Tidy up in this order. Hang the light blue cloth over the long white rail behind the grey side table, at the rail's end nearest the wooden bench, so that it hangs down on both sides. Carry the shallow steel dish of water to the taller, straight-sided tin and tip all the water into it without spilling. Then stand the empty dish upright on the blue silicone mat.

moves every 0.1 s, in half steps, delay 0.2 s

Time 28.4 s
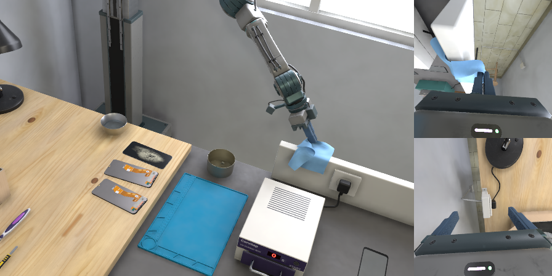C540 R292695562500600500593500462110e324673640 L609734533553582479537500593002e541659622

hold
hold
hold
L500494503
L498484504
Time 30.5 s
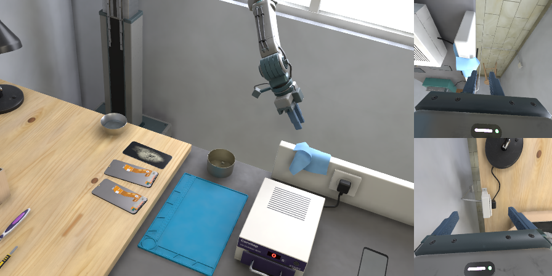C540 R292695562500600500593500462110e324673640 L596723538553582479537500593026e554646634

L461510514500518500540
L440518517500528500540
L421530521500540500540
L410542519500550500540
L413550517500554500529
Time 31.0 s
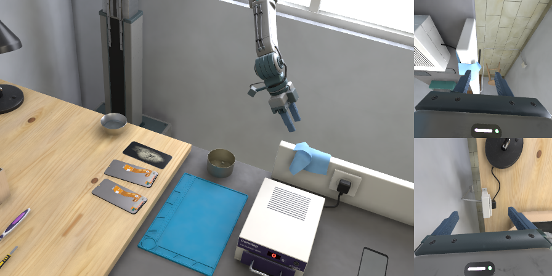C540 R292695562500600500593500462110e324673640 L590726539551582473547500588073e557642638

L426550510500550500500
L445540506498540501500
L464528504498528501500
L480512503
hold
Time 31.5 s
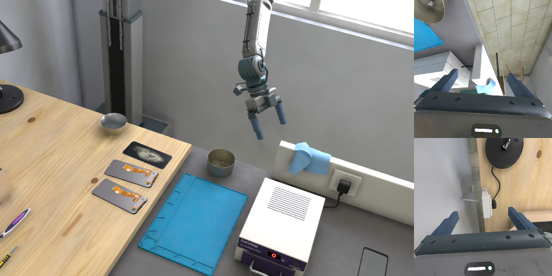C540 R292695562500600500593500462110e324673640 L574736541539582458574500568110e558644643

hold
hold
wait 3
L501496504
hold
L501496504
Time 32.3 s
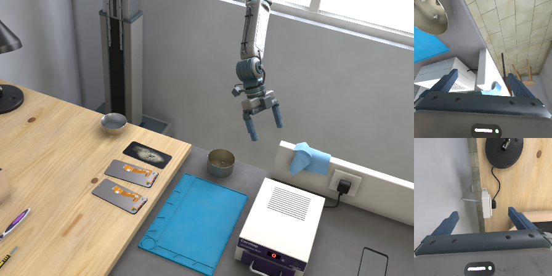C540 R292695562500600500593500462110e324673640 L573737541537582456577500564110e558645643

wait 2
L486496505500504500500
L469496508500510500500
L433496514500520500500
L401496521497530500500
L366494527494540499500
L343494533494548499500
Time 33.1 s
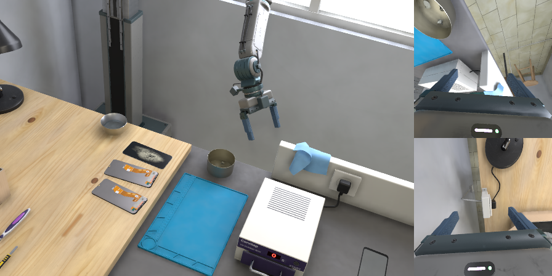C540 R292695562500600500593500462110e324673640 L567737542534582453581500559110e559643644

L330494536494552499500
L324496538496552501500
L324496538496552501500
L322496539494554502500
L322494539493554500500
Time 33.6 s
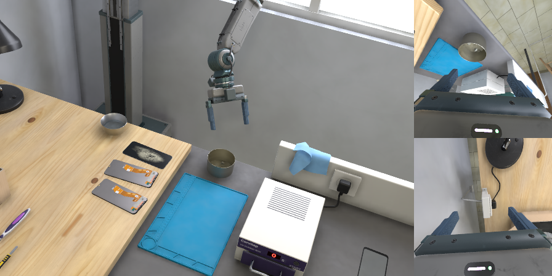C540 R292695562500600500593500462110e324673640 L534737548517580442596501529110e559646650

L322494539493554500500
L322494539494554499500
L322496539494554499500
L324496540496552501500
L323498543496550501500
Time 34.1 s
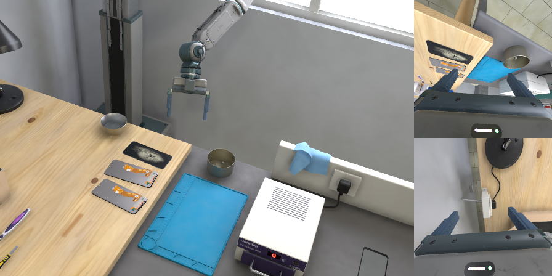C540 R292695562500600500593500462110e324673640 L498737555494577437600501491110e549667661

L326502546496544501500
L330508548496538501500
L345514549496528501500
L366516547497520500500
L400514539
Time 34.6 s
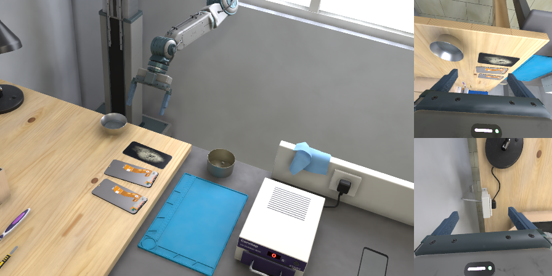C540 R292695562500600500593500462110e324673640 L463738563474575439592500460110e523693674

L433510527
L465506516
hold
hold
hold
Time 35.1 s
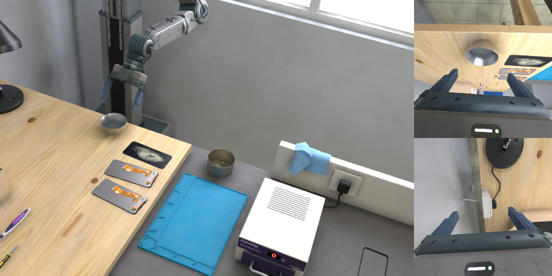C540 R292695562500600500593500462110e324673640 L445740569470575440589499455110e505702681

hold
hold
hold
hold
L501500502
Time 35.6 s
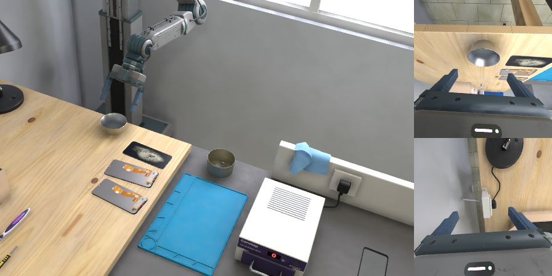C540 R292695562500600500593500462110e324673640 L445741569470575441589499455110e505702681

hold
hold
hold
L496508498
L494520492
L488542484
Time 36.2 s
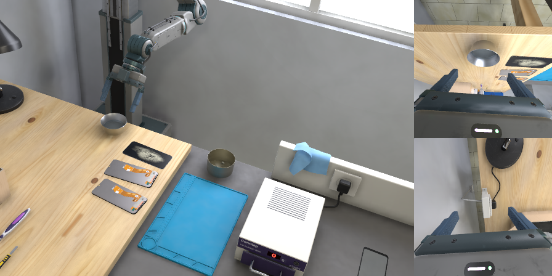C540 R292695562500600500593500462110e324673640 L445741569470575441589499455110e505702681

L485556476500500503500
L484562475
L484558475
L487548479
L491536484
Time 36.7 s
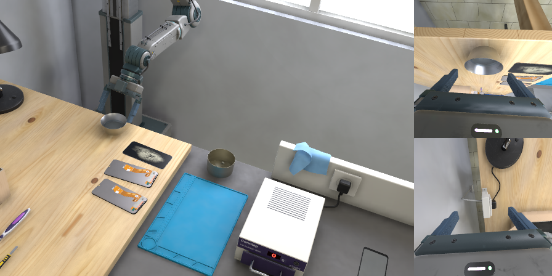C540 R292695562500600500593500462110e324673640 L442752564469574441589501455110e498705679

L494522492
hold
hold
hold
L501498502500500500468
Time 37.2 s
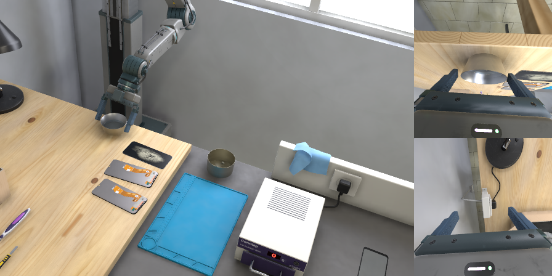C540 R292695562500600500593500462110e324673640 L441757562469574441589501455110e495706677

hold
hold
hold
hold
hold
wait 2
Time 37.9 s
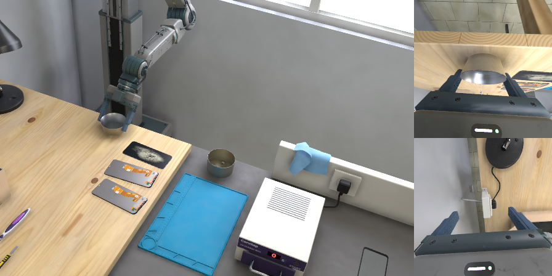C540 R292695562500600500593500462110e324673640 L441757562469574441589501455088e495706677

L501488502
L503476500
L512458499500502500500
L522446496500504500500
L541446492500508500500
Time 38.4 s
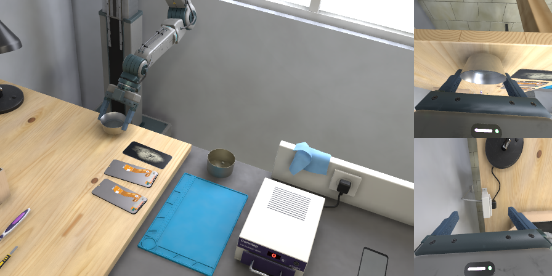C540 R292695562500600500593500462110e324673640 L442755562469574441589500454088e496706677

L561454485500510500500
L586470479500514500500
L607484473498516501500
L625492470497520500500
L631496468499520498500
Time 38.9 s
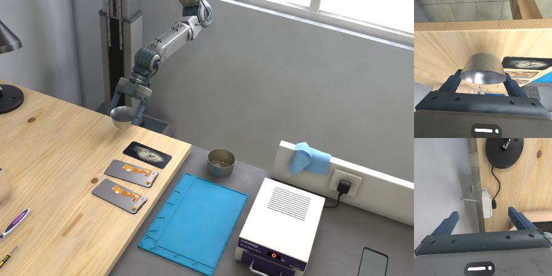C540 R292695562500600500593500462110e324673640 L455747558465574443585501448088e516697670

L634496469499522498500
L634496469500520500500
L632496467500520500500
L631496468499518498500
L630496467499518498500
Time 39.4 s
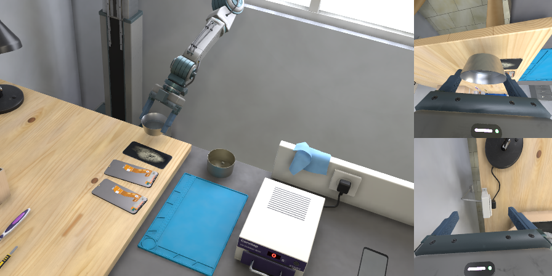C540 R292695562500600500593500462110e324673640 L482747552456574449576500435088e541677659

L629496470499518498500
L627498471500518500500
L625498470498518501500
L622500470498518501500
L620500471497516500500
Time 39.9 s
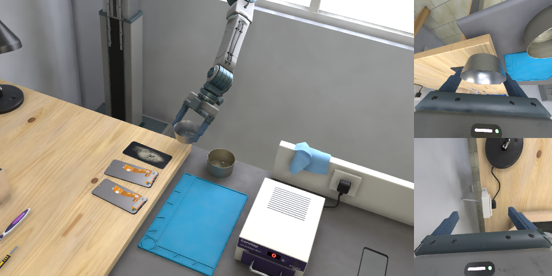C540 R292695562500600500593500462110e324673640 L509748546451575456567500426088e549665650

L617502474499516498500
L615504475499514498500
L607504476500514500500
L592506480500512500500
L567504486
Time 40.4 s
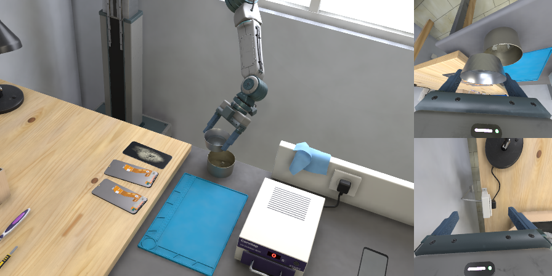C540 R292695562500600500593500462110e324673640 L534749539446574461558500419088e545666640

L544502492499506498500
hold
hold
hold
L500496503
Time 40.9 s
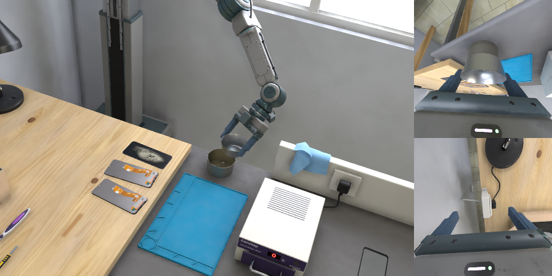C540 R292695562500600500593500462110e324673640 L543750537444574463554499416088e540667631

hold
hold
hold
hold
L498494504
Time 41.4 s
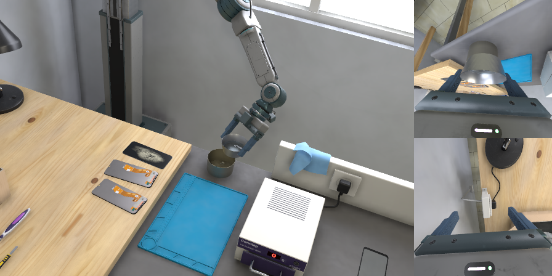C540 R292695562500600500593500462110e324673640 L543750537444574463554499416088e540668631

L498492504
L498492504501500502500
hold
hold
hold
